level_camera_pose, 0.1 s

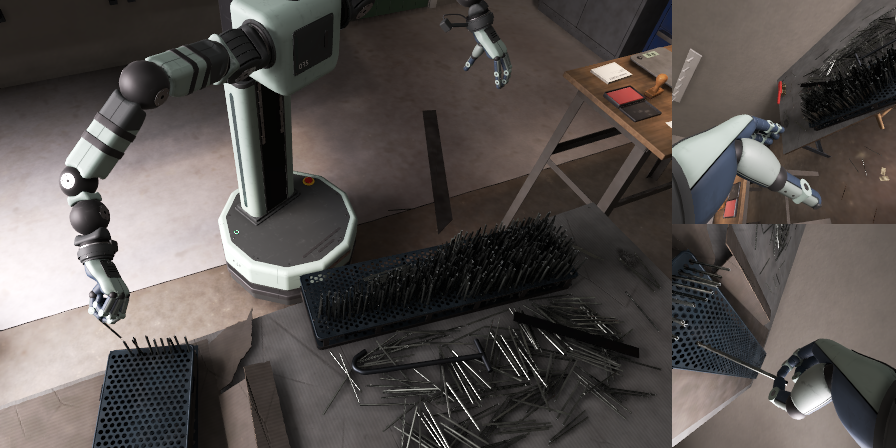R -407 895 502, -32 62 -72, 89 -7 -46, 0, tips 14 32 91, 16 44 92, 6 37 57, -8 35 50. L 396 751 1134, 0 100 0, -73 0 68, 81, tips 13 10 103, 18 -89 104, 3 -89 105, -11 -90 102. Base. Camera 1161, 3 76 65, 100 -4 0
R398724376468562428589493454000t500500500i500500500m500500500r500500500 L599688533500600500427500568081t500500500i500500500m500500500r500500500 B500500500

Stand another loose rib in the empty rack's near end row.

R397724375468562428589493454000t500503499i500497499r500500499 L599688534500600500427500568081
